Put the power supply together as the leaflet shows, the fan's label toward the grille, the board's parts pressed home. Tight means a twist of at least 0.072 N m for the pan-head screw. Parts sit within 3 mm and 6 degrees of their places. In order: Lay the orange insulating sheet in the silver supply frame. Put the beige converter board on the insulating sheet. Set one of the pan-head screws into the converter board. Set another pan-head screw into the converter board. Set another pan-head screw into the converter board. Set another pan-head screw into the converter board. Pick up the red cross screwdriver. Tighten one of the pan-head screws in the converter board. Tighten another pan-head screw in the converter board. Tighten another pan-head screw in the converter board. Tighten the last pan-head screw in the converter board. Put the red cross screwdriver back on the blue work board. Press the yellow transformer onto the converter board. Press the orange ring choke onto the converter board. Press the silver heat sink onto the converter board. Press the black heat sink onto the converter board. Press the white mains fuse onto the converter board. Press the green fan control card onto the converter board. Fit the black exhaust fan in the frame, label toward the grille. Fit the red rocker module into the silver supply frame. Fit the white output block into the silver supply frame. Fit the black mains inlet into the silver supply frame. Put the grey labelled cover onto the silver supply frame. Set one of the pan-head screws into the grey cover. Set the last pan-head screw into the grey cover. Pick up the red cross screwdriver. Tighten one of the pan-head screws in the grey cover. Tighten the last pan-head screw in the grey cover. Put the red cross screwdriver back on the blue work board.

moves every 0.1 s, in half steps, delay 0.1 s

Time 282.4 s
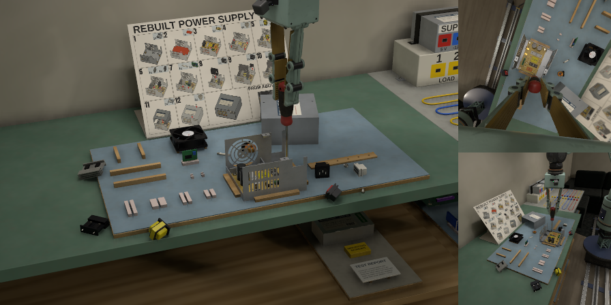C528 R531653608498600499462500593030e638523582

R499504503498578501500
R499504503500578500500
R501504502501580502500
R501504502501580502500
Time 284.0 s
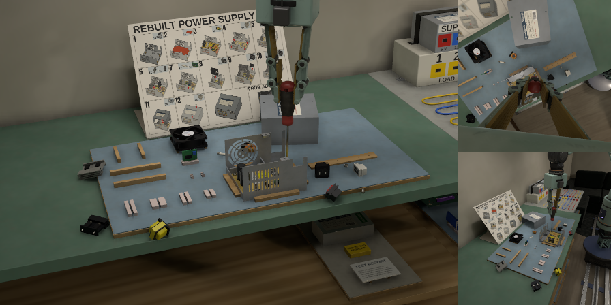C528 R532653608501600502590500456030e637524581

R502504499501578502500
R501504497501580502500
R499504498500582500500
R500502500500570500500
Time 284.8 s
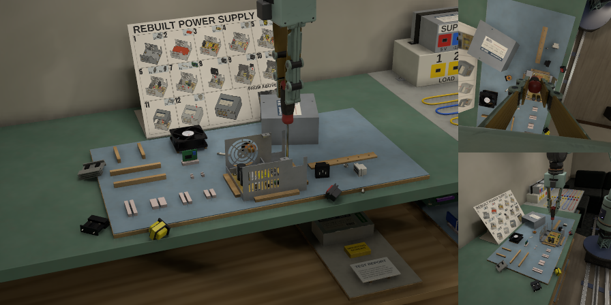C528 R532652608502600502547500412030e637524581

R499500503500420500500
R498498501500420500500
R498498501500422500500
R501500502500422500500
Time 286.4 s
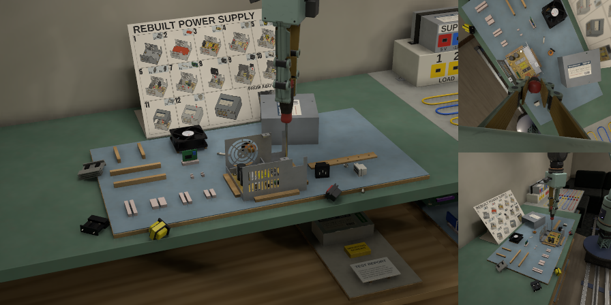C528 R531652608497600501522500598030e639522581

R499500498500420500500
R499500498500420500500
R499500498500422500500
R499500498499422498500
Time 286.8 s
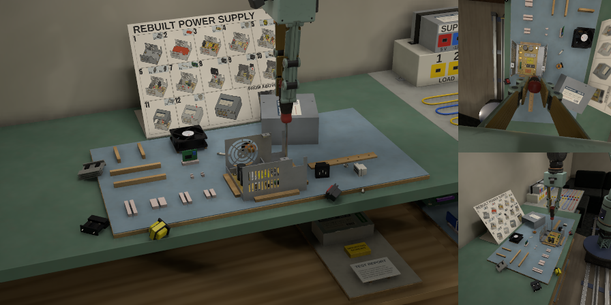C528 R531652608498600499462500593030e639522582

R499500498499422498500
R502500499500422500500
R502500499498422501500
R502498499500422500500
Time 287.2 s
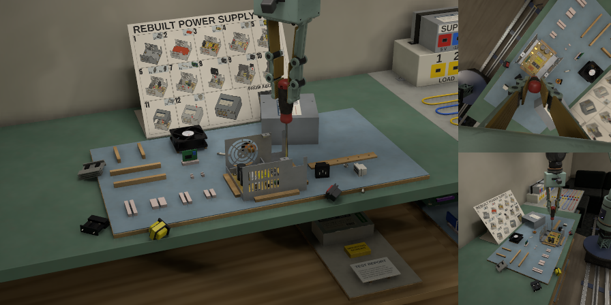C528 R531652607499600497416500555030e638523582

R502500499500422500500
R501500497500422500500
R502500499500420500500
R502500499500420500500
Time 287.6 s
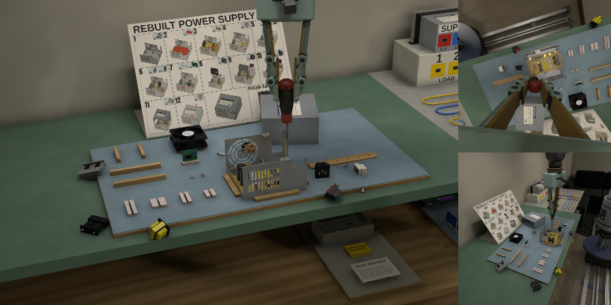C528 R531652607501600497400501497030e637524582

R502506499500444500500
R500514500500476500500
R500514500
hold
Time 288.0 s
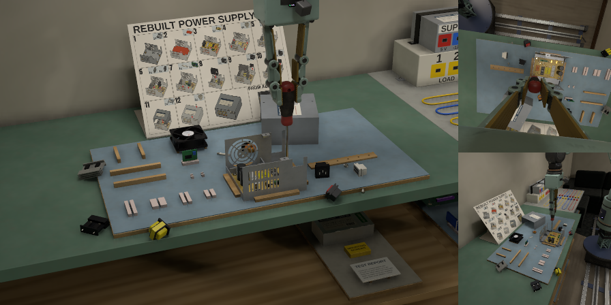C528 R531653607501600498404501471030e636525582

hold
R498504501500536500500
R498504501500572500500
R498504504500584500500
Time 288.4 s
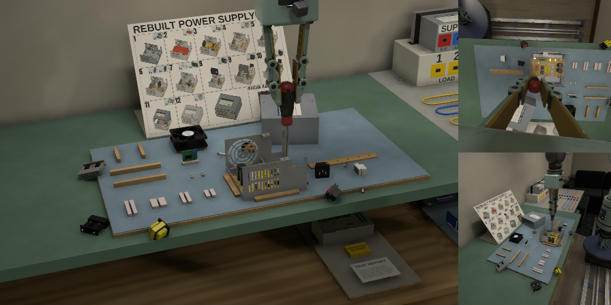C528 R531653607501600498400501497030e637524582

R500504504500582500500
R500504504500582500500
R502504503500582500500
R502504503500582500500
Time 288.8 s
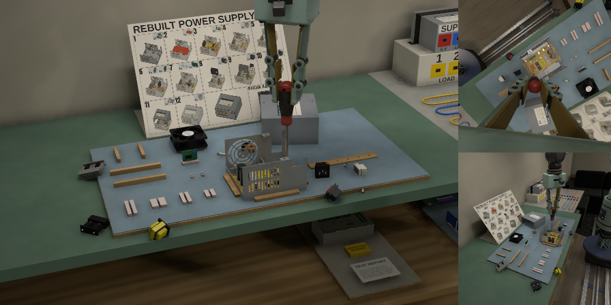C528 R531653608499600497417501555030e638524583

R502504503502580499500
R501504502502580499500
R503504501502580499500
R503504501502578499500
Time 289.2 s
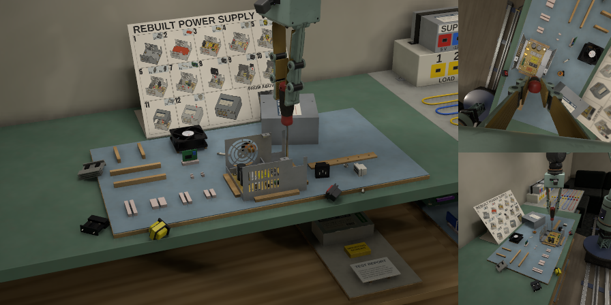C528 R531653608497600498463500593030e639522582

R503504501499578498500
R501504502499578498500
R503504501500578500500
R502504499502578499500
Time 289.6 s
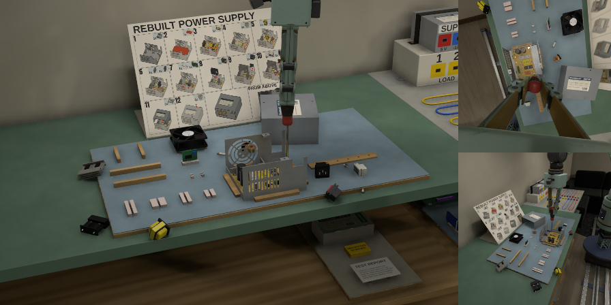C528 R532653608496600500521501598030e640521582

R502504499499578498500
R502504499499578498500
R502504499499580498500
R501504497499580498500
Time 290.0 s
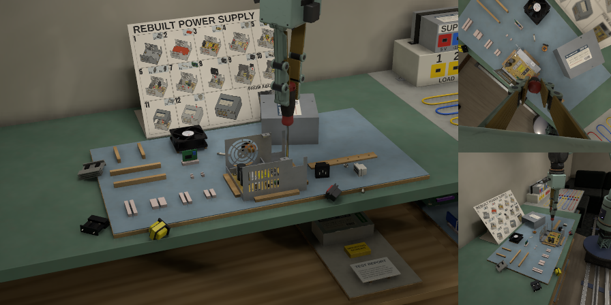C528 R532653608497600502572501570030e639522581

R499504498499578498500
R501504497500578500500
R501504497500580500500
R499504498498582501500
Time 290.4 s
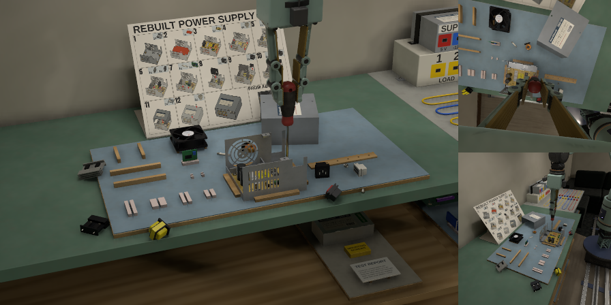C528 R532653608499600504599500517030e638522580

R500504500498582501500
R500504500498582501500
R499504498498580501500
R498504501498580501500
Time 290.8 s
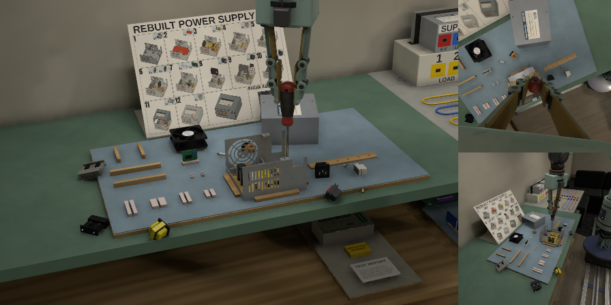C528 R532653608502600503590500457030e637524580

R500504500499582503500
R500504500499582503500
R500504500501580502500
R500504500501576502500
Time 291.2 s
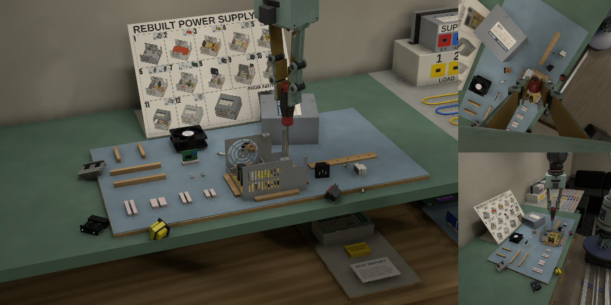C528 R532653608503600502549500413030e636525581

R500498500501550502500
R499490503500516500500
R501488502500472500500
R500492500501436502500
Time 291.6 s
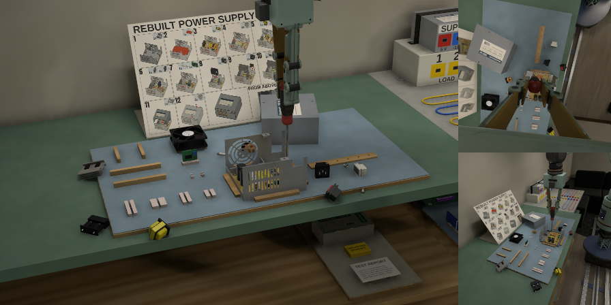C528 R532652608503600501539500408030e636525581

R500498500501422502500
R501500502500420500500
R501500502500422500500
R500498500500422500500
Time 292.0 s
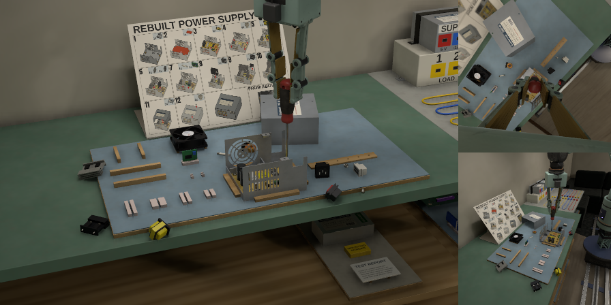C528 R532652608501600503584501446030e638523580

R500498500500422500500
R498498501500422500500
R498500501500422500500
R498498501500422500500
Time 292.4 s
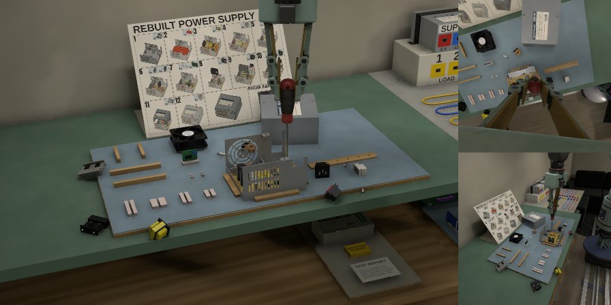C528 R532652608499600503600500504030e638522580

R498500501500422500500
R498500501500422500500
R500500500500422500500
R500498500500422500500
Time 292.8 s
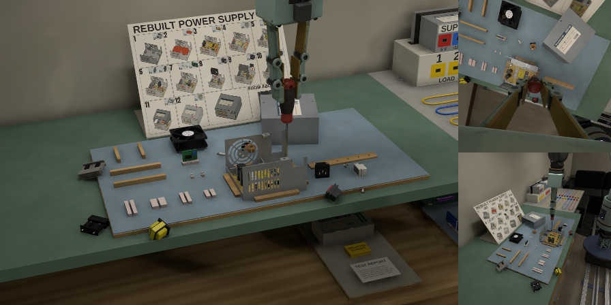C528 R531652608498600502580500560030e639522581

R498500501500420500500
R498500501500420500500
R500500500500422500500
R499500498500422500500
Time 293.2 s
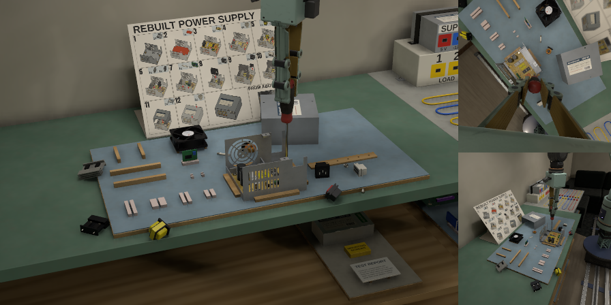C528 R531652608497600500532500595030e639522581

R499500498500422500500
R500500500500422500500
R500498500500422500500
R499500498500420500500
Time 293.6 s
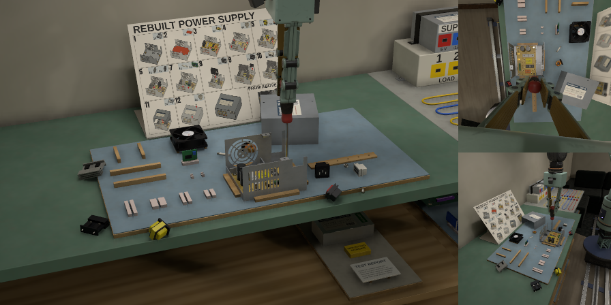C528 R531652608497600499472500596030e639522582

R499500498500420500500
R500500500500422500500
R500498500500422500500
R499500498500422500500
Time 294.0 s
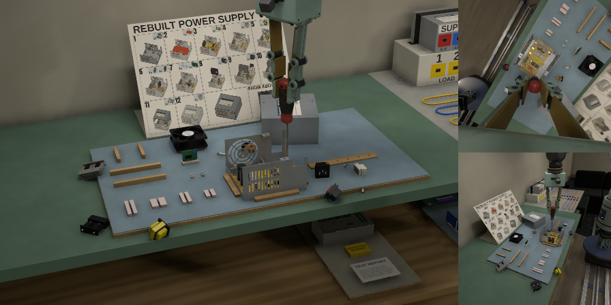C528 R531652608499600498422500563030e638523583

R499500498500422500500
R502500499500420500500
R502500499500420500500
R502500499500420500500
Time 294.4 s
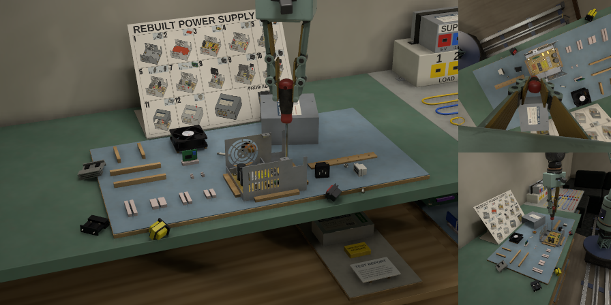C528 R531652608500600497400500506030e637524583

R500502500500432500500
R500510500500464500500
R500514500
R500510500500500500500
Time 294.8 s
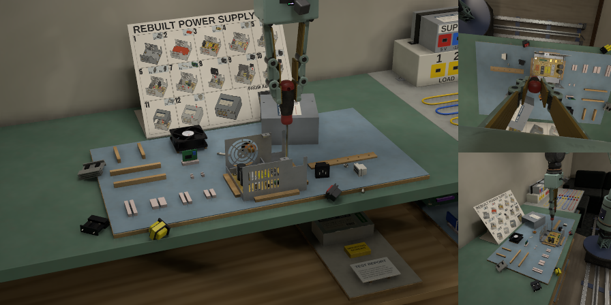C528 R531653607501600497403501475030e636525583

R500504500
hold
hold
R498504501500534500500
R498504501500568500500
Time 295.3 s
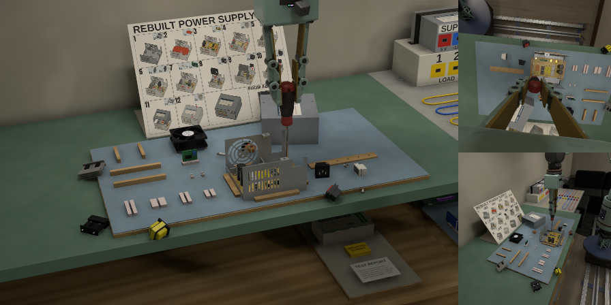C528 R531653607501600497402501478030e636525583

R498504501500580500500
R500504500500582500500
R499504503500582500500
R502504503500582500500
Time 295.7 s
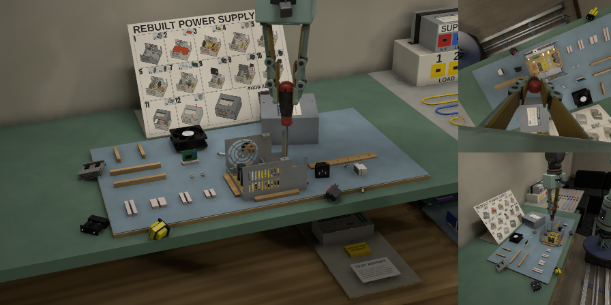C528 R531653608500600497407501537030e637524583

R502504503500582500500
R504504502502582499500
R504504502502580499500
R503504501502580499500
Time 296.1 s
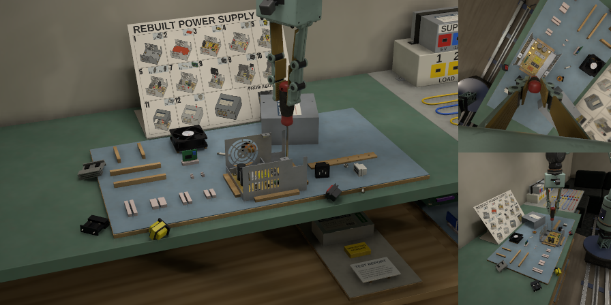C528 R531653608498600498445501584030e639523583

R503504501502582499500
R500504500501580497500
R501504502501578497500
R503504501499578498500
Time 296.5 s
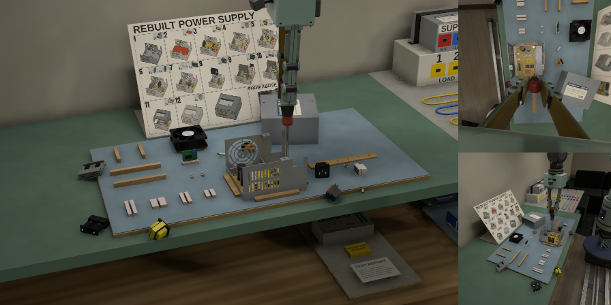C528 R531653608497600500503500600030e639522582

R504504500500578500500
R502504499500578500500
R499504498501578497500
R499504498499578498500
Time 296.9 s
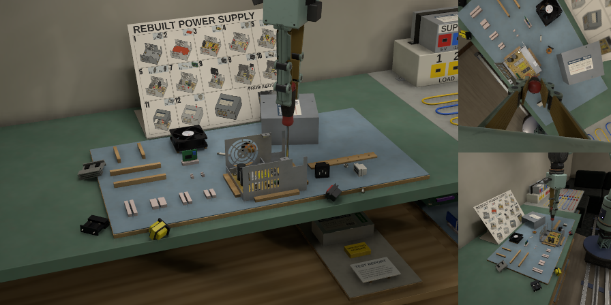C528 R532653608497600501558501582030e639522581

R502504499500578500500
R502504499500580500500
R499504498500580500500
R501504497500580500500
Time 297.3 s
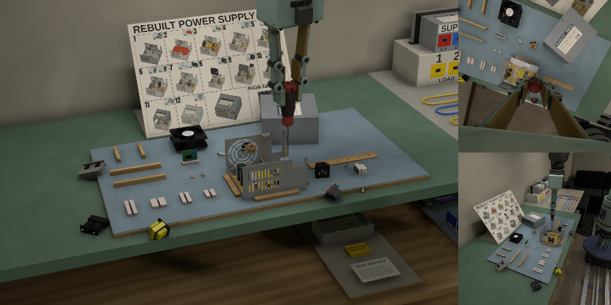C528 R532653608499600503594500535030e638523580

R501504497498580501500
R499504498498580501500
R499504498498582501500
R499504498499582503500
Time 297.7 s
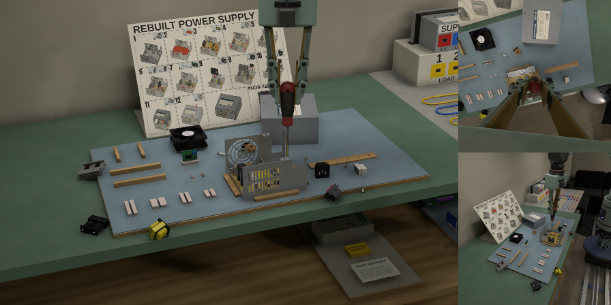C528 R532654608501600503597500475030e637524580

R500504500499580503500
R498504501499580503500
R499504503499580503500
R501504502501580502500
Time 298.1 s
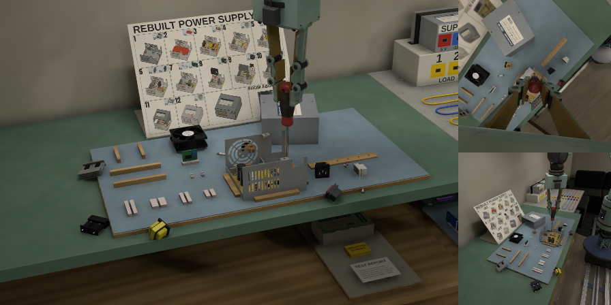C528 R532654608503600502565500424030e636525581

R500504500501578502500
R500498500501552502500
R500490500501516502500
R500488500501472502500
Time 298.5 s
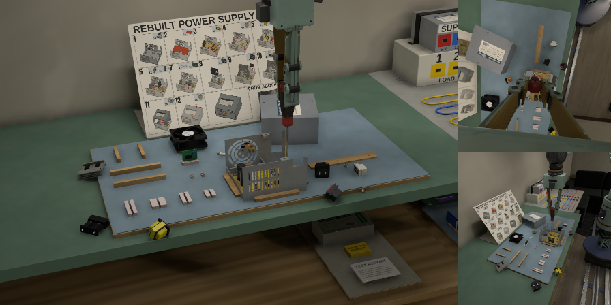C528 R532653608503600501526500403030e636524581

R500492500502436499500
R501498502502420499500
R499500503500420500500
R499498503500422500500
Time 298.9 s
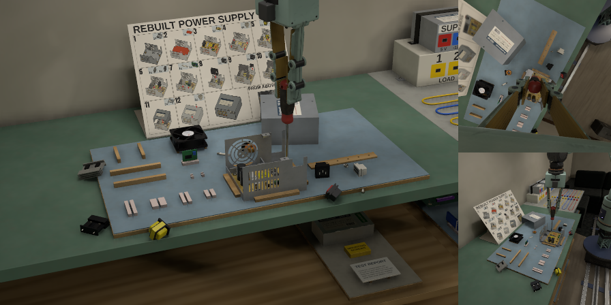C528 R532652608502600503567501426030e637523581

R500500500500422500500
R502498499500422500500
R501498502500422500500
R498500501500422500500
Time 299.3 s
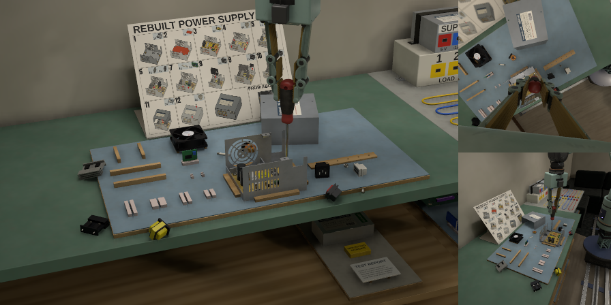C528 R532652608500600503597501477030e638522580

R498500501499422498500
R498498501499422498500
R498500501500422500500
R498500501500422500500
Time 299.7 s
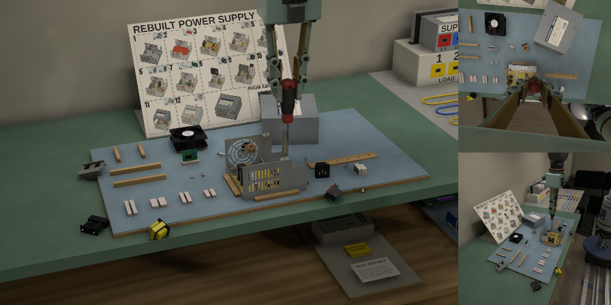C528 R532652608499600502593500537030e639522581

R500500500500422500500
R500500500500422500500
R498498501500422500500
R497498499500422500500
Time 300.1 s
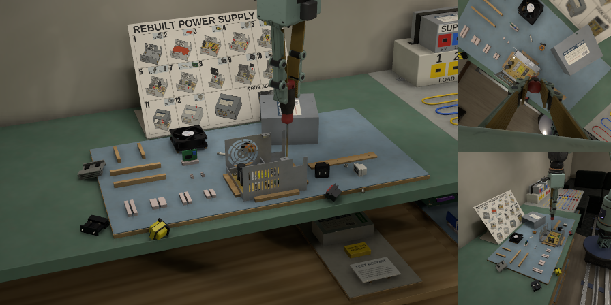C528 R531652608498600501556500583030e639522581

R499500498500420500500
R499500498500420500500
R500500500500422500500
R500500500500422500500
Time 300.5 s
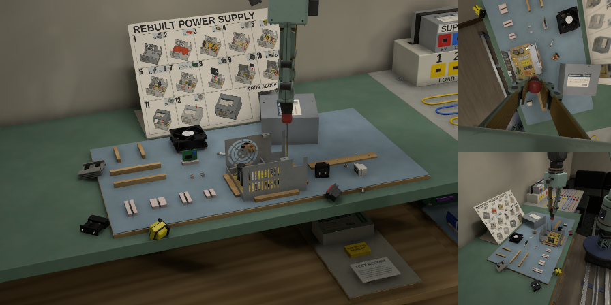C528 R531652608497600500498500600030e639522582

R499500498500422500500
R499498498500422500500
R500500500499422498500
R500500500499422498500
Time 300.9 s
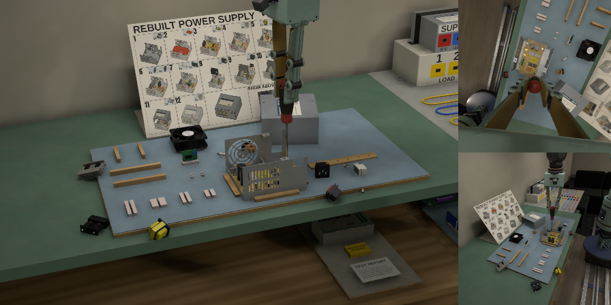C528 R531652608498600499442500581030e638523582

R499500498500422500500
R501500497500422500500
R502500499500422500500
R500500500500420500500
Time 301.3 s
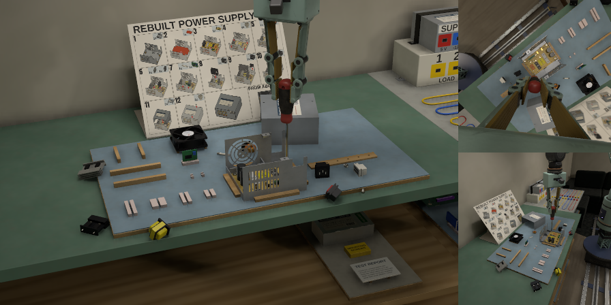C528 R531652608500600498406501534030e637524582

R502498499500418500500
R500502500500430500500
R500512500500464500500
R500516500
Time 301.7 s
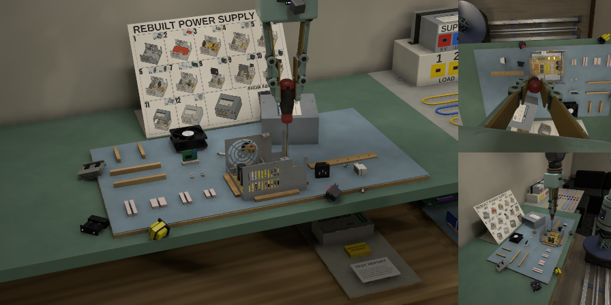C528 R531652608501600498402501480030e636525582

R500510500500500500500
R500504500500500500500
hold
hold
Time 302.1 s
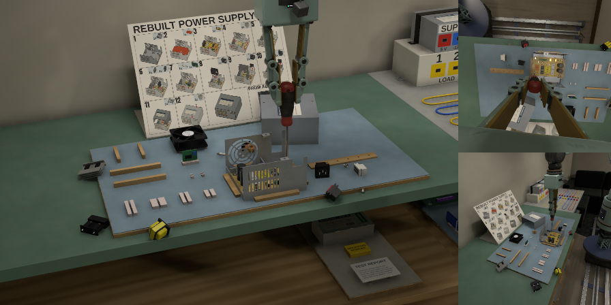C528 R531654608501600498402501479030e636525583

R500504500500534500500
R498504501500568500500
R498504501500580500500
R498504501502582499500
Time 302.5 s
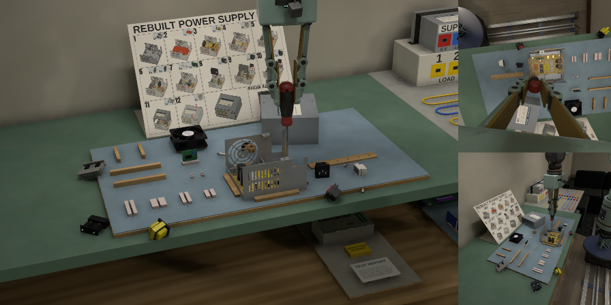C528 R531654608500600497401501511030e637525583

R501504502501582502500
R501504502501580502500
R502504503500582500500
R499504503500582500500
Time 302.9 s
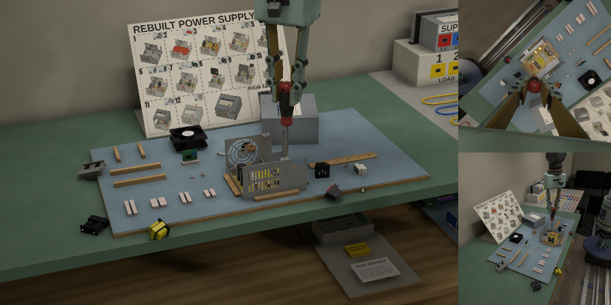C528 R531654608499600498425500566030e638524583

R501504502502582499500
R501504502502580499500
R501504502500582500500
R501504502500582500500
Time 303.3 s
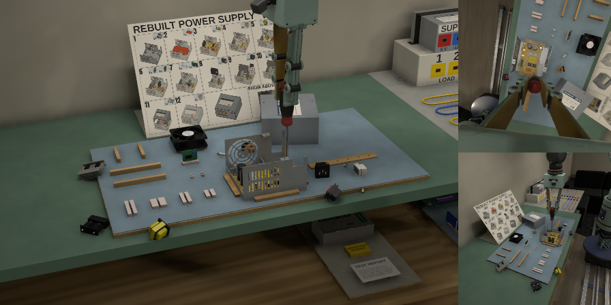C528 R531654608498600499477500597030e638523582

R501504502500580500500
R500504500502580499500
R503504501500582500500
R502504499500582500500
